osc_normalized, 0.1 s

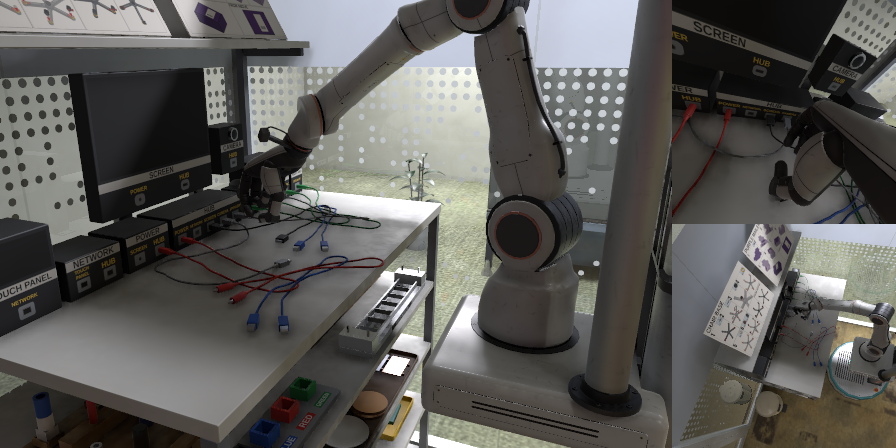R 663 -138 46, 11 17 -98, 90 -44 2, 17, tips 24 40 154, 25 94 157, 9 62 106, -14 57 94, -31 56 85. Base. Camera 2 884 415, 39 -87 -30, -91 -41 -1

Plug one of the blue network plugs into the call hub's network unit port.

[-0.012, -0.001, -0.001, 0.014, -0.006, 0.079, 0.76, 0.000, 0.000, 0.000, 0.000, 0.000, 0.000, 0.000, 0.000, 0.000, 0.000, 0.000, 0.000, 0.000, 0.000, 0.000, 0.000, 0.000, 0.000]
